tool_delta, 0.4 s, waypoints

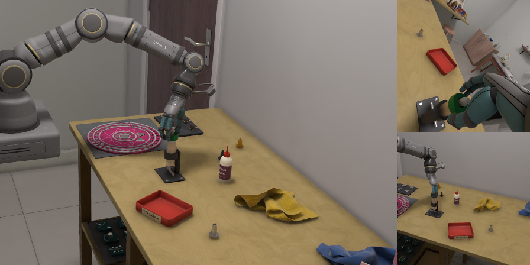R -31 680 1559, 0 100 0, -55 0 -83, 46, tips 13 10 104, 20 69 105, 5 69 106. Base. Camera 1618, 3 39 92, 100 -7 0

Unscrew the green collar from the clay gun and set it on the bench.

R500500500500500502492t500505500i500495500m500494499 B500500500
